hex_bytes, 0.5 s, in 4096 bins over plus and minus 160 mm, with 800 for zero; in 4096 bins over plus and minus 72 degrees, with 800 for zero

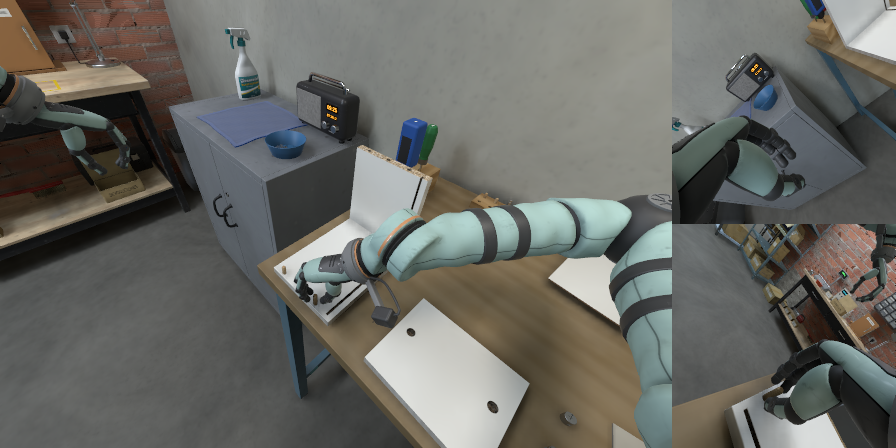R -16 402 248, -11 99 6, -96 -12 27, 14, tips 12 26 104, 20 53 105, 5 53 105. L -386 254 410, 0 100 0, -58 0 -82, 18, tips 13 -24 105, 20 -55 105, 6 -55 105. Base. Head -14 32. Camera 442, 3 68 74, 100 -5 0

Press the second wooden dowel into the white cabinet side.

7FA840724800800800CF9800800800800800800800800800800800800800800800C7B800800800800800800800800800800800800800800
